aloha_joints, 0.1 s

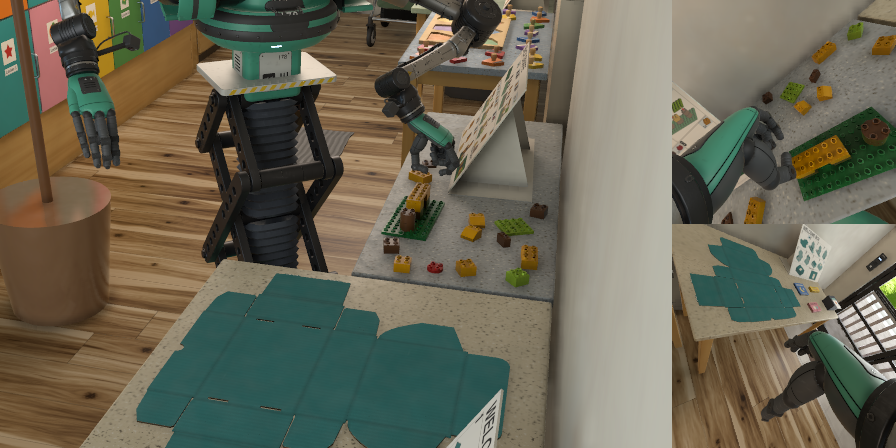R joints 16 138 -53 129 -24 5 141, 329 -461 241, 0 0 -100, 100 0 0, 96, tips 15 -12 123, 21 106 124, 4 106 125, -13 107 122, -28 104 102. L joints 49 60 -83 129 21 -98 120, 359 234 82, 0 -1 -100, -66 -75 0, 11, tips 17 -29 107, 17 -66 108, 6 -43 74, -10 -40 66, -21 -39 59. Torso joints 311. Base. Camera 1891 -763 843, -81 40 -44, 44 90 2
[0.852, 1.052, -1.446, 2.249, 0.361, -1.707, 2.098, 0.11, 0.017, -0.029, 0.107, 0.017, -0.066, 0.108, 0.006, -0.043, 0.074, -0.010, -0.040, 0.066, -0.021, -0.039, 0.059, 0.276, 2.416, -0.920, 2.244, -0.419, 0.082, 2.460, 1.00, 0.015, -0.012, 0.123, 0.021, 0.106, 0.124, 0.004, 0.106, 0.125, -0.013, 0.107, 0.122, -0.028, 0.104, 0.102, 0.311, 0.000, 0.000, 0.000]

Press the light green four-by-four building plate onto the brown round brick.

[0.886, 1.033, -1.396, 2.110, 0.439, -1.681, 2.094, 0.33, 0.015, -0.013, 0.111, 0.015, -0.081, 0.112, 0.006, -0.043, 0.073, -0.010, -0.040, 0.066, -0.021, -0.039, 0.060, 0.275, 2.416, -0.919, 2.244, -0.419, 0.081, 2.460, 1.00, 0.015, -0.012, 0.123, 0.021, 0.106, 0.124, 0.004, 0.106, 0.125, -0.013, 0.107, 0.122, -0.028, 0.104, 0.102, 0.311, 0.000, 0.000, 0.000]
